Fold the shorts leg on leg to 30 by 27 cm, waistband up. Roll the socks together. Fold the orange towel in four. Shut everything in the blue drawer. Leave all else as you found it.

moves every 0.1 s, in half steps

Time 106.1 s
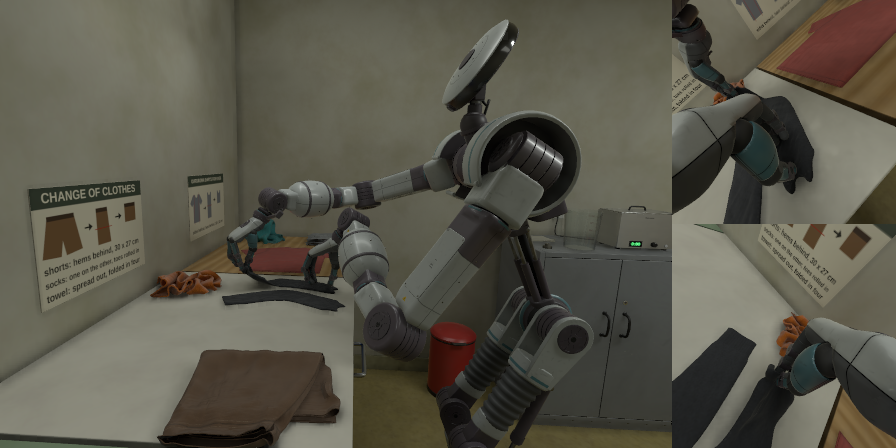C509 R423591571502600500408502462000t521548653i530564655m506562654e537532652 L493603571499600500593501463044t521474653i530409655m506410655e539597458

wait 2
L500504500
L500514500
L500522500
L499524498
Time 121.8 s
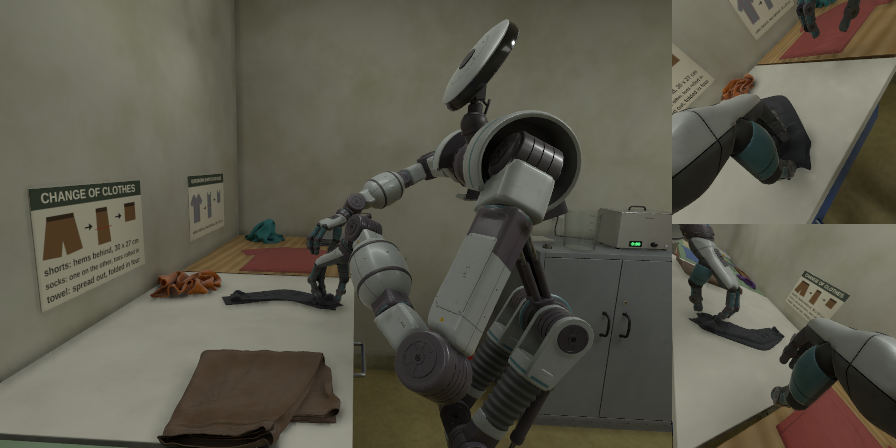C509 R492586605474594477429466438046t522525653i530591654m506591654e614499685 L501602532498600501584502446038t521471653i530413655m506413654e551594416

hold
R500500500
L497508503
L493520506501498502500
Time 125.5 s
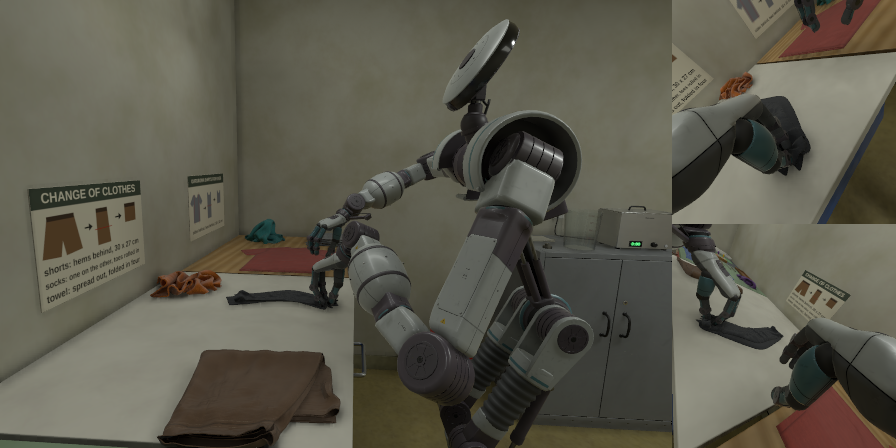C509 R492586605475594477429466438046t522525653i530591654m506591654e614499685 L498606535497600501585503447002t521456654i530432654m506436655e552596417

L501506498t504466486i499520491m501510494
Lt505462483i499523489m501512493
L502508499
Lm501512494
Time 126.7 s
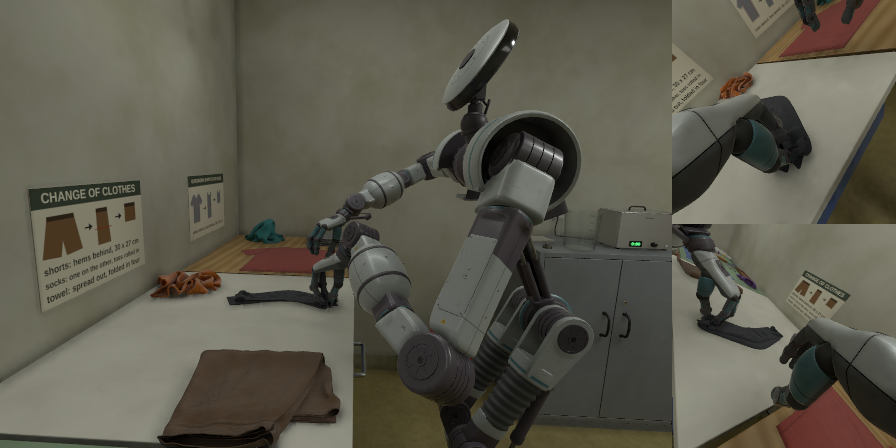C509 R492586605475594477429466438046t522525653i530591654m506591654e614499685 L498606534497600501585503447000t523454654i532434654m506437654e553596417

hold
hold
L501506502
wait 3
L502508499
hold
hold
L498496501496500493500
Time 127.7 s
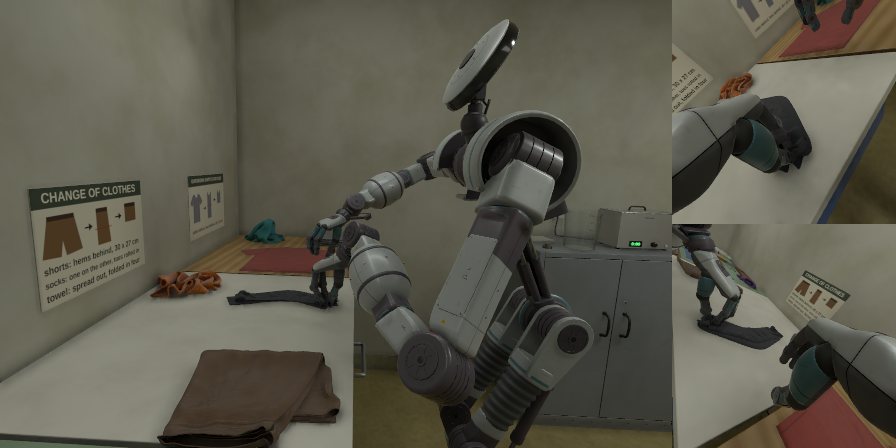C509 R492586605475594477429466438046t522525653i530591654m506591654e614499685 L498606534497600501585503447000t523454654i532434654m506437654e553596417

L498490501492498486500
L495484504490498480500
L495480504487496479500
L493476504487498477500
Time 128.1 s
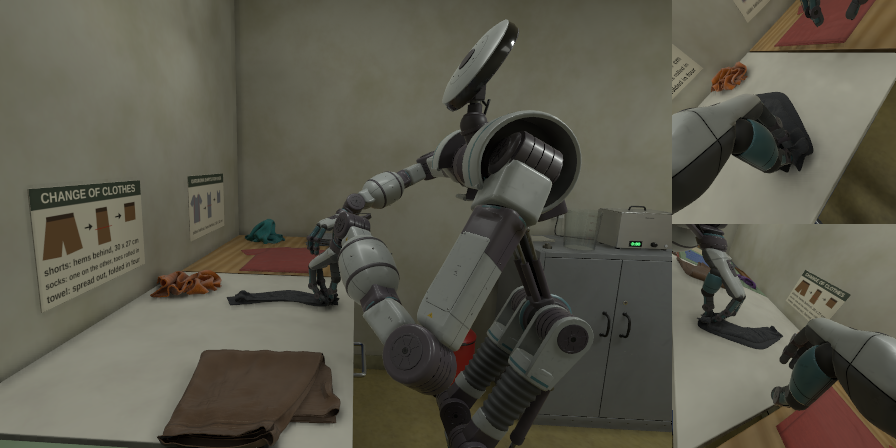C509 R492586605475594477429466438046t522525653i530591654m506591654e614499685 L498604534509600495585490448000t523454654i532434654m506438654e546594423

L492476507484498475500
L486478508483498472500
L483480511483500472500e433464549
L479486513483500470500e423448535
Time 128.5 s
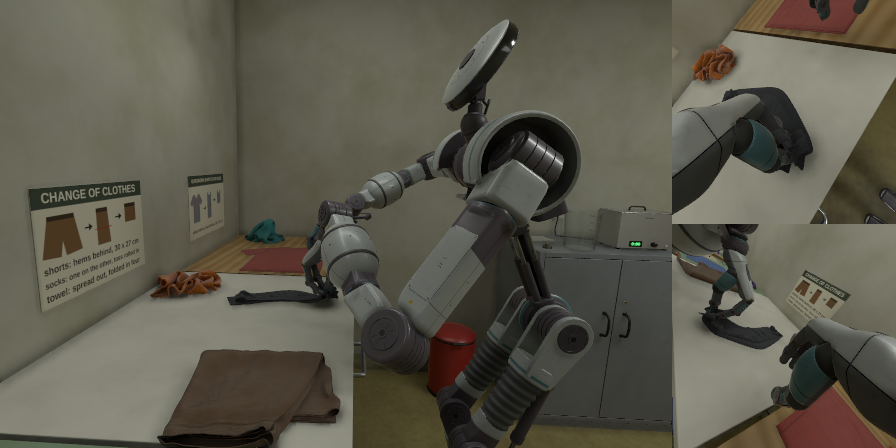C509 R492586605475594477429466438046t522525653i530591654m506591654e614499685 L496599536529594484581467451000t523454654i532435654m506438654e535590434

L477488513483500470500e421440530
L475496516483500470500e428442532
L474498516483500472500e434442532
L472502517483500472500e439442535
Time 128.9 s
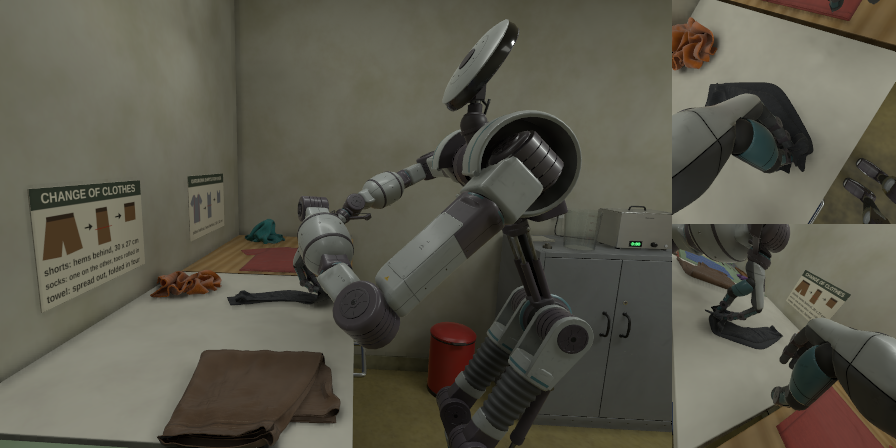C509 R492586605475594477429466438046t522525653i530591654m506591654e614499685 L492597538548583472572445457000t523454654i532435654m506438654e520579440

L472502517483500472500t504462483e444442536
L472504517484500474500e448444536
L472504519486500475500e452444535
L472510517487500477500e458446533
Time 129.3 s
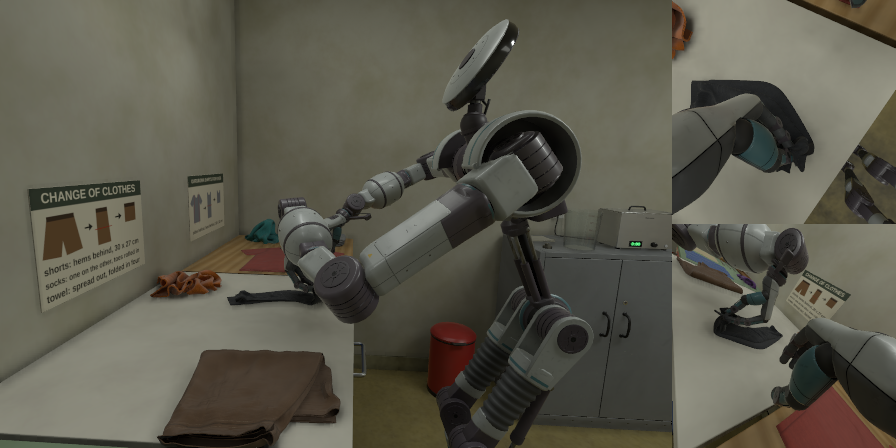C509 R492586605475594477429466438046t522525653i530591654m506591654e614499685 L488597541561571464561430463000t523454654i532435654m506438654e510567447

L474514516487500479500e462450534
L475520514488500481500e470460534
L479520513491500484500e481472533
L486512508495498491500e489484520
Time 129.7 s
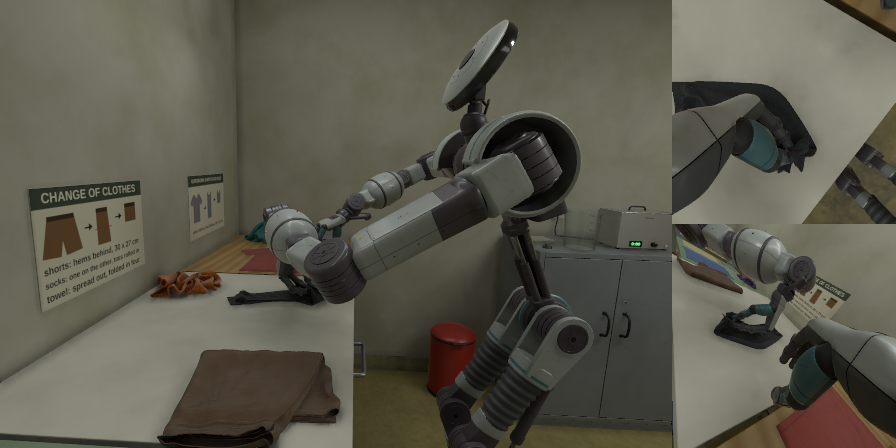C509 R492586605475594477429466438046t522525653i530591654m506591654e614499685 L483600544571557458549418470000t523454654i532435654m507438654e504559455

L495504504m500511495
L500502500500500500500
L501500498i496523490
Lm502509495
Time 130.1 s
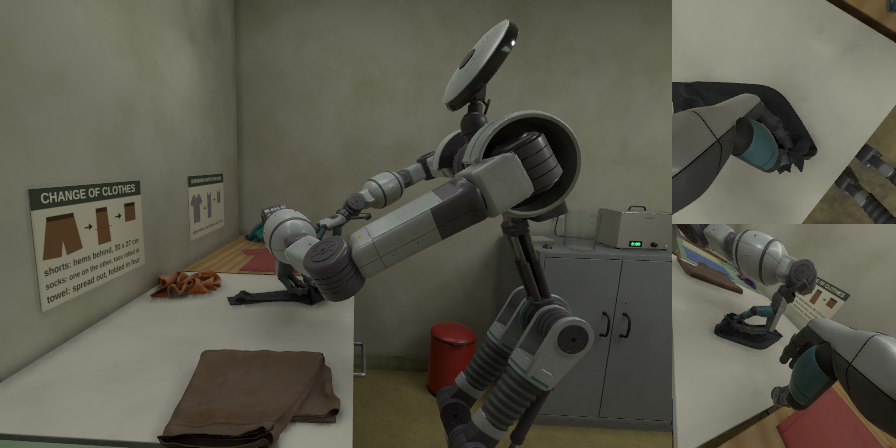C509 R492586605475594477429466438046t522525653i530591654m506591654e614499685 L482600544571557458549418471000t523454654i532435654m505441653e503558456

Lt504461482
Li496523489m502509495
hold
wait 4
L497502503e496492501
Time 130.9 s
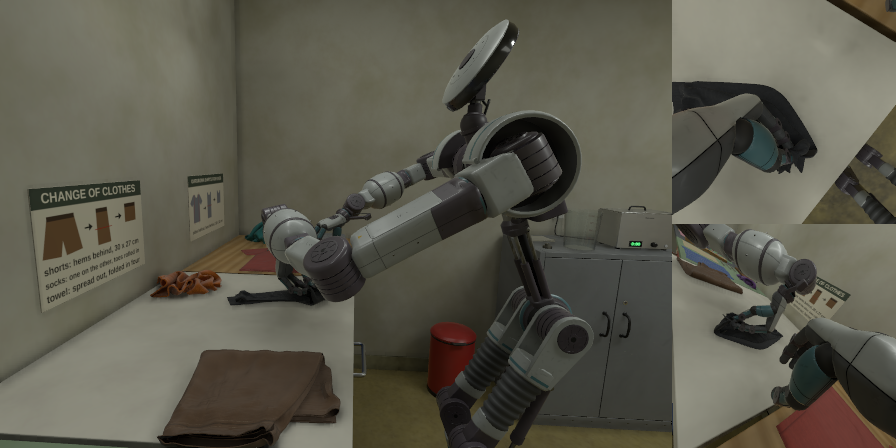C509 R492586605475594477429466438046t522525653i530591654m506591654e614499685 L482601544571557458549418471000t522454654i531435655m506440653e503558455

L493504504e492484500
L490504507e488478502
L488502508501500502500e488478502
L488502508e488478502
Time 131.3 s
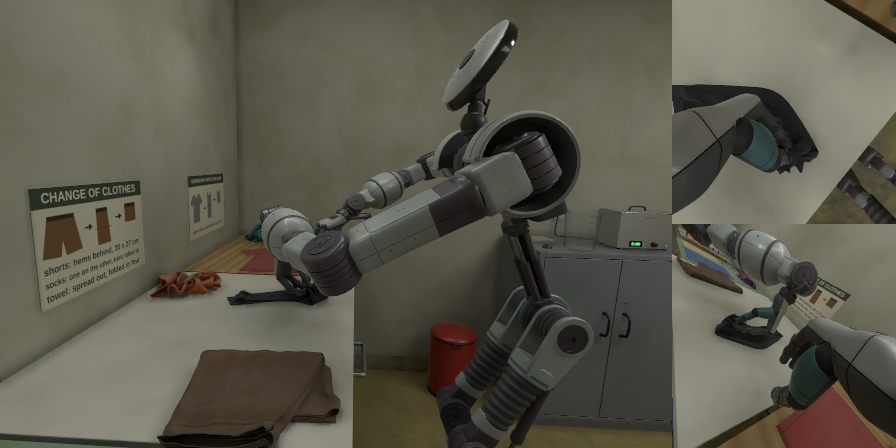C509 R492586605475594477429466438046t522525653i530591654m506591654e614499685 L481601545571557458549418471000t522454654i531435655m506440653e501554456

L489502505e490478501
Le494486500
hold
hold
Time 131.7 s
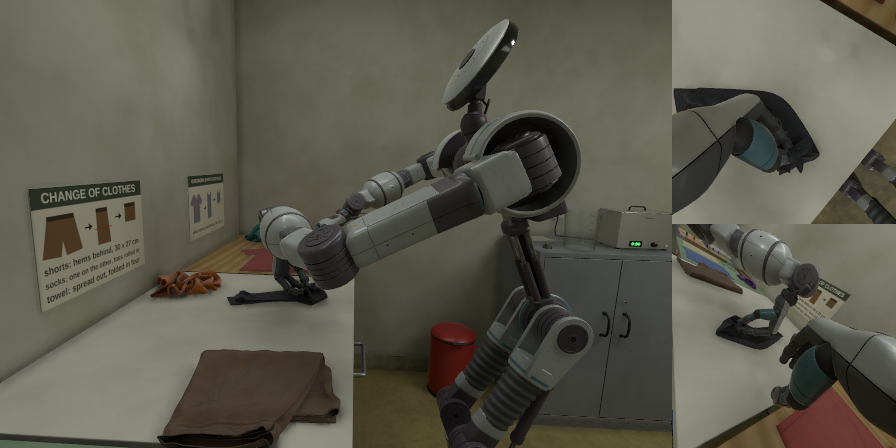C509 R492586605475594477429466438046t522525653i530591654m506591654e614499685 L479602546570558458549418471000t522454654i531435655m506440653e499551456

hold
hold
L496498501501500502500t503465485i498520491m501507496e495490497
L495494504501500504500t501485493i498504496m500494499e490482495
L493490504504500505500t500508499i501483501m500478502e488476493
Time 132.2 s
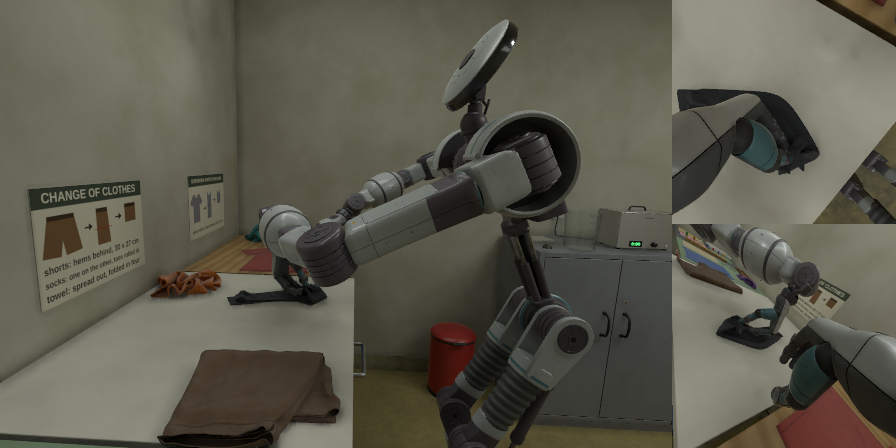C509 R492586605475594477429466438046t522525653i530591654m506591654e614499685 L479601546569559459551419470000t522453653i526432654m506436653e499549456

L493492506504500505500t500517500i503484500m500482501e489476493
L491492505504500505500t499521501i503482500m501481501e489474493
L491494505504500507500t499513501i501491500m500490500e489476493
L491496505504500507500t500504500i501496500m500494500e491478490
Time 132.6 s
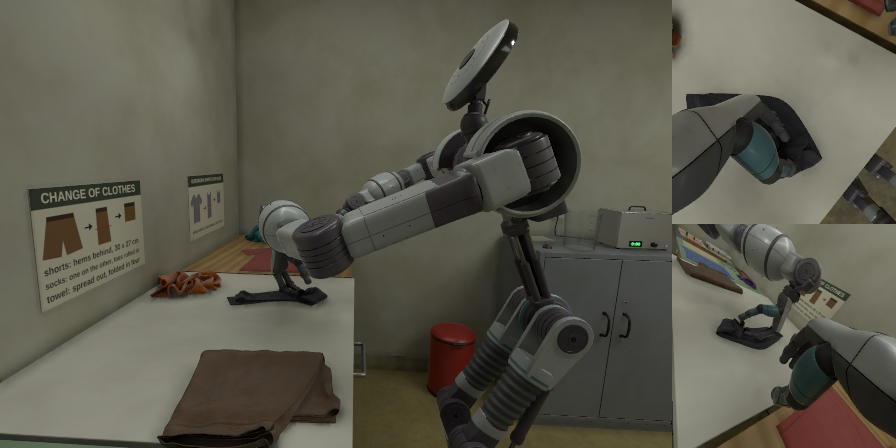C509 R492586605475594477429466438046t522525653i530591654m506591654e614499685 L477600547567563460554422468037t521471653i530414655m506415654e496544454

L489496505504500507500t500499500e491478490
L489496505504500507500i500501500e493484492
L491496505504500507500e497492490
L491496505504498507500e500496492
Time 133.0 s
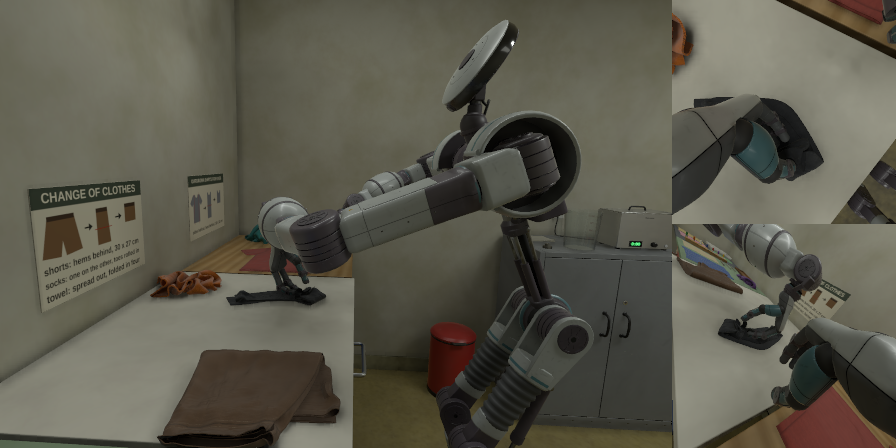C509 R492586605475594477429466438046t522525653i530591654m506591654e614499685 L475599548564567462557425466036t521470653i530414655m506414654e495541453

L491496505504498507500
L493496504504500507500
L495498504506500507500
L495498504504500507500
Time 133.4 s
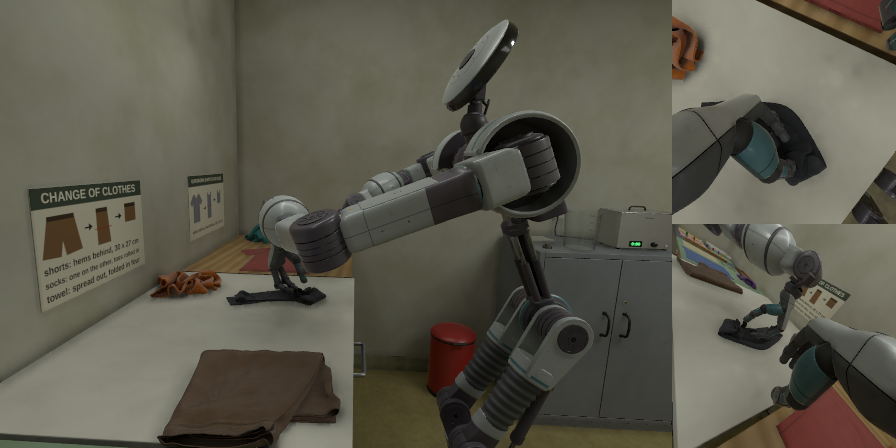C509 R492586605475594477429466438046t522525653i530591654m506591654e614499685 L473599549560572465562430464036t521470653i530414655m506414654e495541451

L495500504504500505500
L495498504504500505500
L496500501504500505500
L498500501
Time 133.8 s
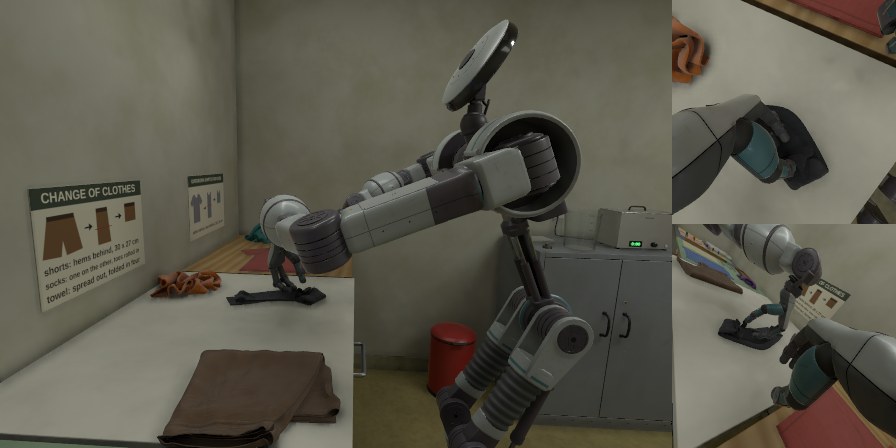C509 R492586605475594477429466438046t522525653i530591654m506591654e614499685 L472599550557574466564433462036t521470653i530414655m506414654e495541450

hold
hold
L502486499504498507500
L504472499508498514500
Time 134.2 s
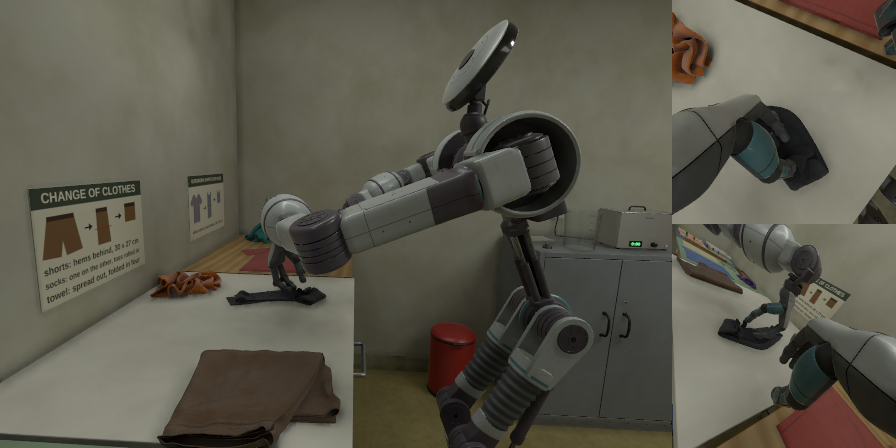C509 R492586605475594477429466438046t522525653i530591654m506591654e614499685 L472597550555577468566436461036t521470653i530414655m506414654e495541449

L505462496513496521500
L508464498513496523500
L509474495514496525500
L512482497516498526500
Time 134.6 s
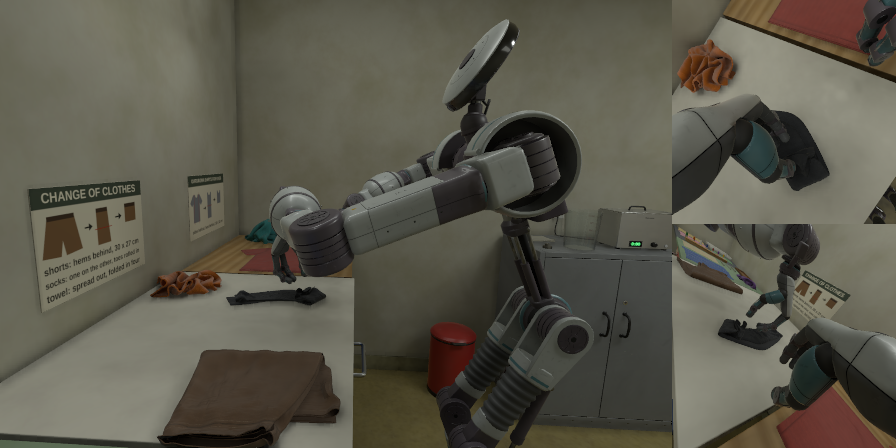C509 R492586605475594477429466438046t522525653i530591654m506591654e614499685 L473591550542588477577452458036t521470653i530414655m506414654e496539441

L519492492517498530500
L523494487518500532500e517506439
L532496482518500532500
L537496478518500532500
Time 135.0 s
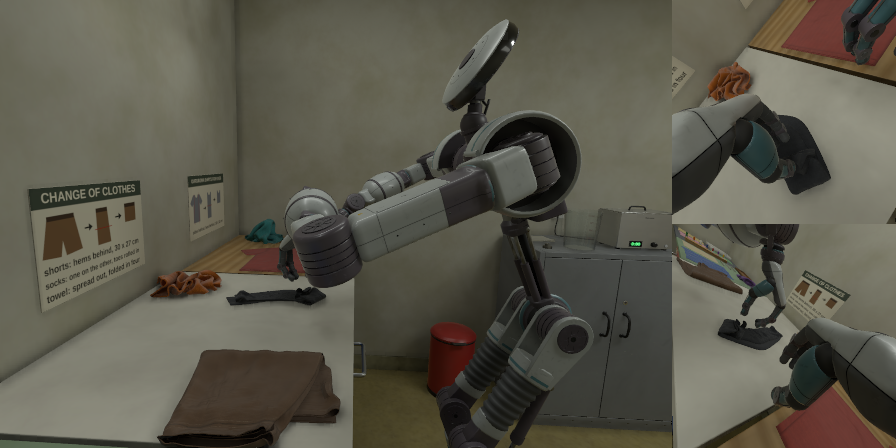C509 R492586605475594477429466438046t522525653i530591654m506591654e614499685 L477590548521597488585476454036t521470653i530414655m506414654e499541429

L542500479518500532500
L539500478519500534500
L537504478520500532500
L537510478518500532500e540532444
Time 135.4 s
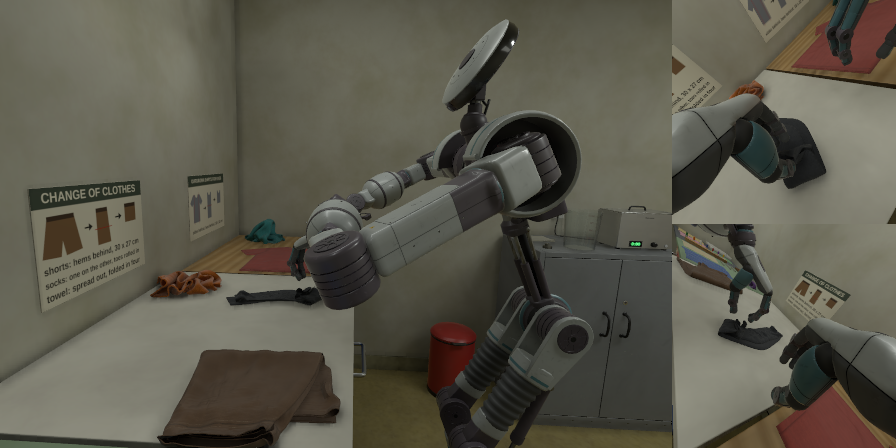C509 R492586605475594477429466438046t522525653i530591654m506591654e614499685 L484591544498600502588503452036t521470653i530414655m506414654e506546416

L534520481517500530500e542534452
L533528484515500529500
L527536486514500527500
L520540490514500525500
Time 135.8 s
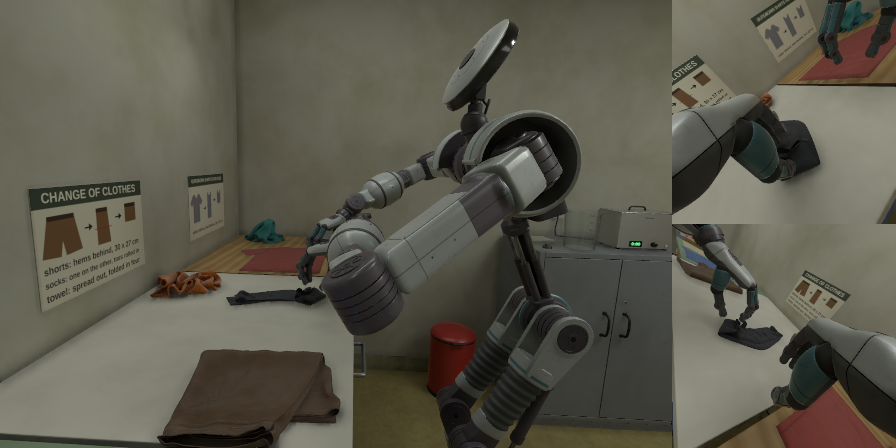C509 R492586605475594477429466438046t522525653i530591654m506591654e614499685 L489596541477597512585526454035t521470653i530414655m506414654e515554407

L512552492510500518500
L505558496506500513500e533534484
L502542499
L500518500
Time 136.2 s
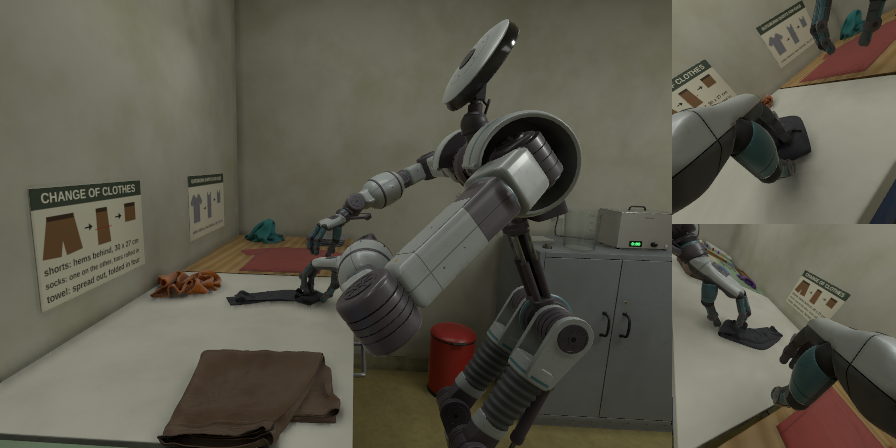C509 R492586605475594477429466438046t522525653i530591654m506591654e614499685 L490604541470594516583534455035t521470653i530414655m506414654e522561404

hold
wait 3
L496502501t500498500i500503500m500503500
L495504504t500496500i500506500m500505500
L493504504t500496500m500505500
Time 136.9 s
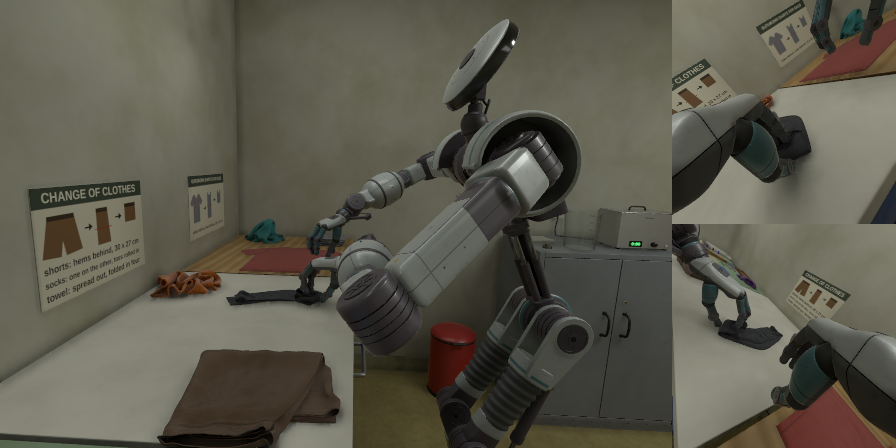C509 R492586605475594477429466438046t522525653i530591654m506591654e614499685 L490605541470594516583534455032t521468653i530416655m506415654e522561404

L493506504t500496500i500506500m500505500
L492504502t500497500i500506500m500505500
L492506502t500497500i500506500m500505500
L493506504t500497500i500506500m500505500
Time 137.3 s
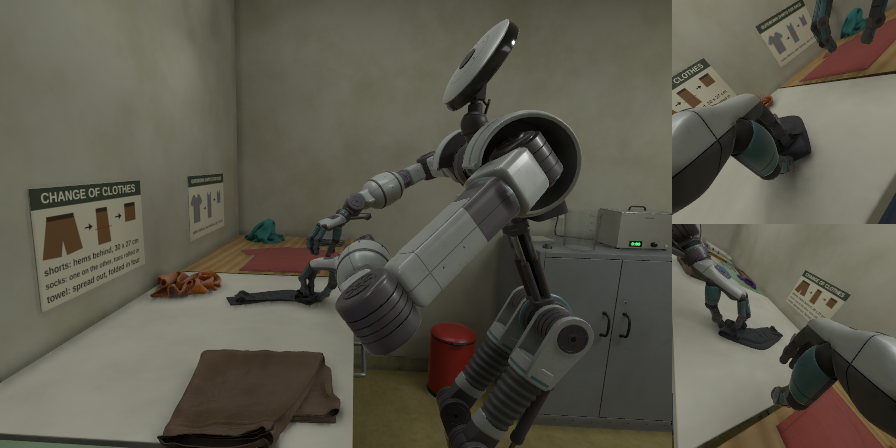C509 R492586605475594477429466438046t522525653i530591654m506591654e614499685 L488605541470594516583534455019t522462653i530424655m506423655e522561405

L493506504t500497501i500506500m500505500
L493506504t500497501i500507500m500505500
L492508502502500499500t500497500i500507499m500505500
L493510504t500495500i500508499m500505500
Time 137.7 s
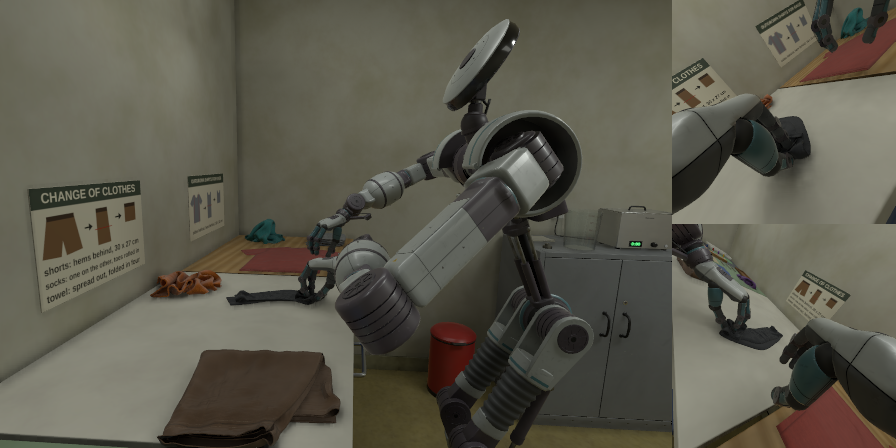C509 R492586605475594477429466438046t522525653i530591654m506591654e614499685 L487605542470594516583534455009t522458653i530431655m506428655e521562405

L492510502t500495500i500508499m500506500
L493510504t500495500m500506500
L492512502t500499500i499502499m500506500
L492512502t500500499m500507499
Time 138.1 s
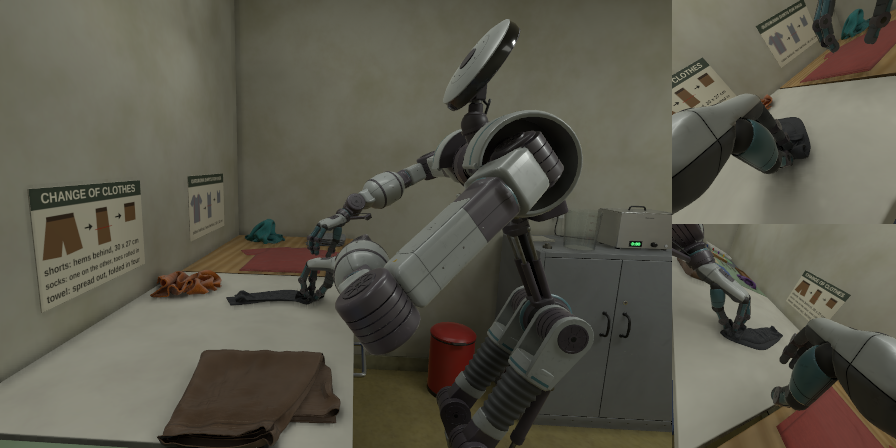C509 R492586605475594477429466438046t522525653i530591654m506591654e614499685 L486605543470594517583534455002t522456654i530434656m506434656e521562405

Lt500491497i499508497m500503498
Lt502477493i499518494m501507496
L498512501500500500500t504465486i499525490m501510494
Lt505463484i499527488m501511494
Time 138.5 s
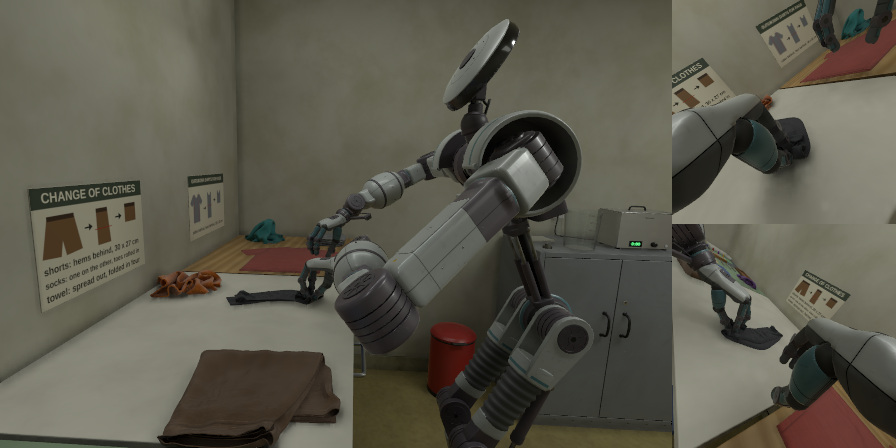C509 R492586605475594477429466438046t522525653i530591654m506591654e614499685 L486606543470594517583534455000t521454654i529435656m506436654e521562406

L499510498t505462483i499527487m501511494
Li499528487
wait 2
Lm500511494
hold
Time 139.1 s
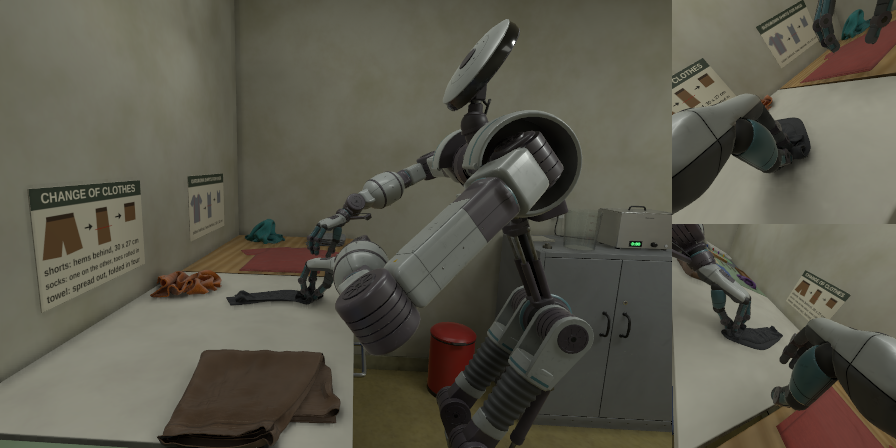C509 R492586605475594477429466438046t522525653i530591654m506591654e614499685 L486606543470594517582535455000t521454654i530435656m505438653e521562405

hold
Lt505462483m502510495
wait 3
L498506501496500493500
L496500501491500484500
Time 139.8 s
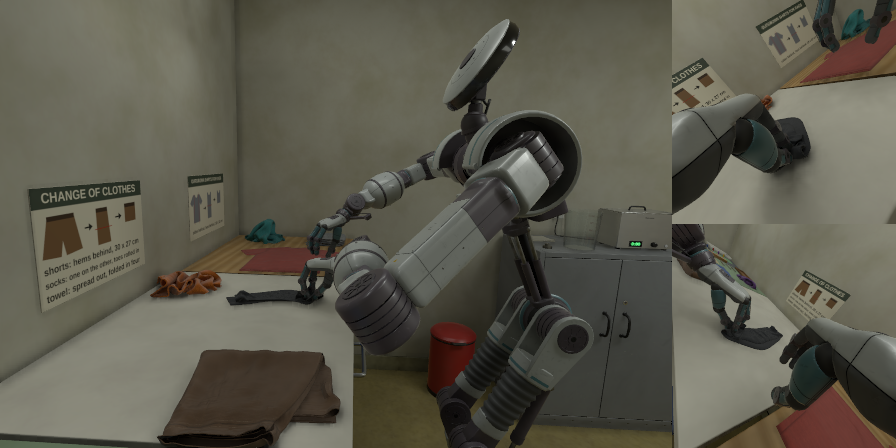C509 R492586605475594477429466438046t522525653i530591654m506591654e614499685 L486605543471594517583533455000t521454654i530435656m505439653e521562406

L492496502487500479500e464468519
L492494502485500477500
L490490503484500474500
L491486505483500472500
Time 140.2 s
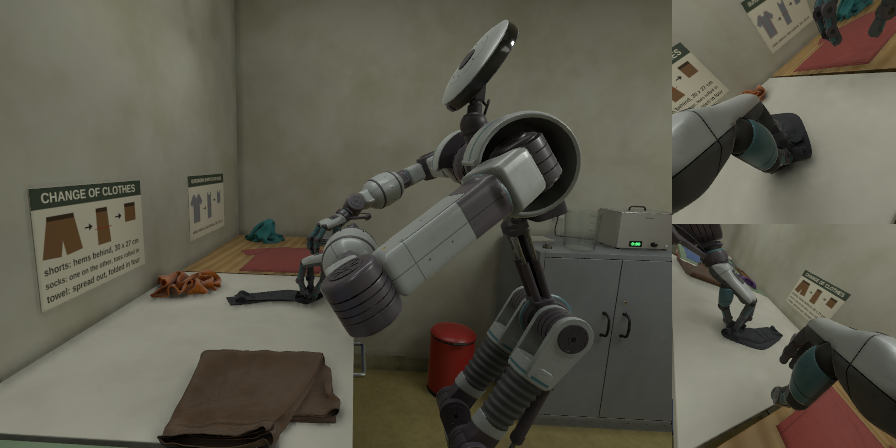C509 R492586605475594477429466438046t522525653i530591654m506591654e614499685 L485604543486599508587516453000t521453653i530435656m505439653e514555410

L489482505483500472500t505462483
L490484507483498470500
L486480508484496467500e462460541
L482480510484496467500m502510495
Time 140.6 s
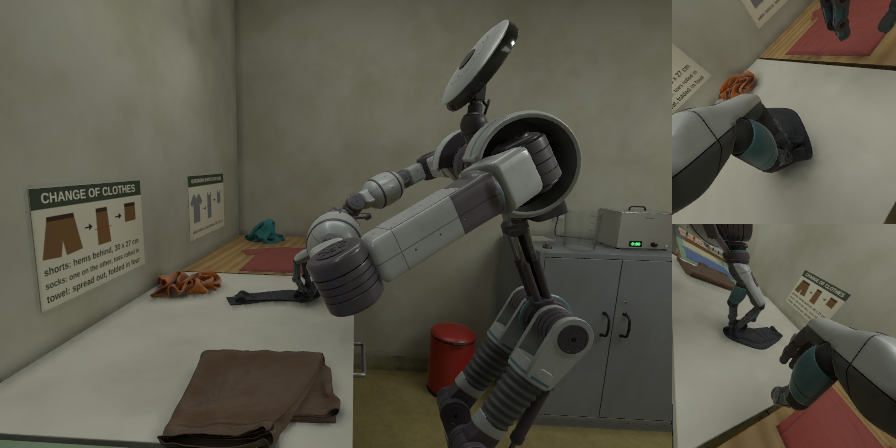C509 R492586605475594477429466438046t522525653i530591654m506591654e614499685 L484601544507600496588492454000t521453653i530435656m505439653e507549417

L478480511482496468500
L479486513481496466500
L476488511483494465500
L474494512483492465500
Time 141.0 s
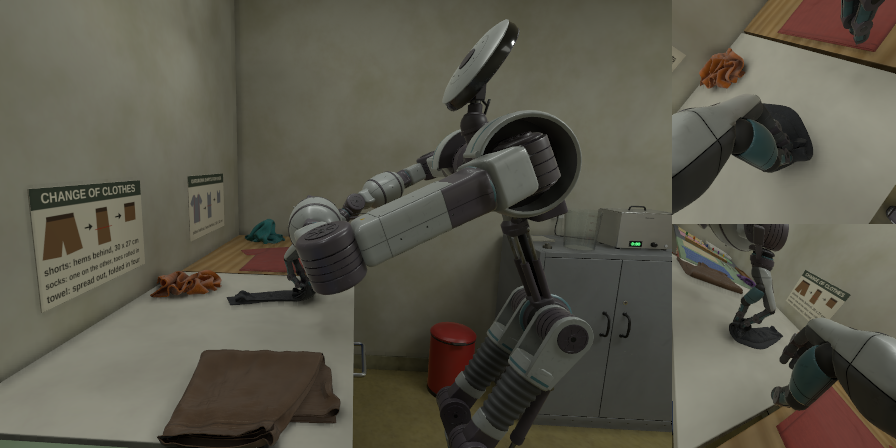C509 R492586605475594477429466438046t522525653i530591654m506591654e614499685 L481598545527595486585469458000t521453654i530435656m506439654e501543428

R500500500 L473498514483492465500
L470500517484492467500
L469502515486492469500
L469504514486492469500e486488558
